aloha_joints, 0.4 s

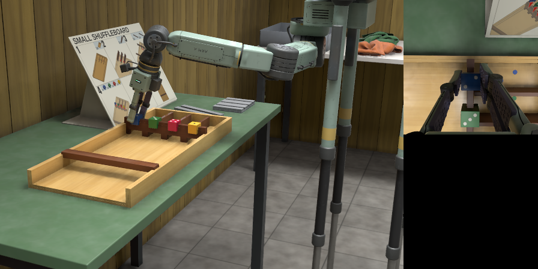R joints -96 92 80 76 85 83 19, 616 517 74, 31 0 -95, 2 -100 0, 30. Torso joints 608. Base. Camera -248 1984 543, 38 -87 -30, -91 -41 1
[-1.684, 1.605, 1.398, 1.334, 1.477, 1.452, 0.325, 0.25, 0.608, 0.000, 0.000, 0.000]

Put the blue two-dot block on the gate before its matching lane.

[-1.686, 1.601, 1.401, 1.336, 1.481, 1.448, 0.325, 0.34, 0.608, 0.000, 0.000, 0.000]
